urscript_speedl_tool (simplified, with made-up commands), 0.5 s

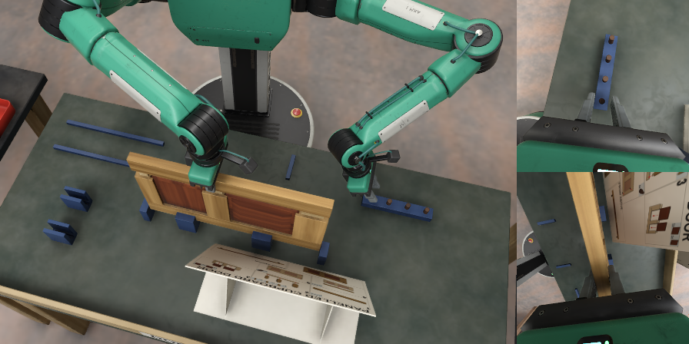R -104 962 489, 0 100 1, -26 1 -96, 21. L 295 1177 566, 46 88 -12, -26 1 -97, 31. Base. Camera 1244, -1 88 47, 100 1 0

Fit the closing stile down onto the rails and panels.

right: speedl(in_tool([-0.001, -0.003, 0.033, 0.00, 0.00, 0.00]), a=5)
right: rq_move(254)
left: speedl(in_tool([-0.016, 0.000, 0.024, -0.01, 0.02, -0.01]), a=5)
left: rq_move(183)
set_base([0.000, 0.000, 0.000])
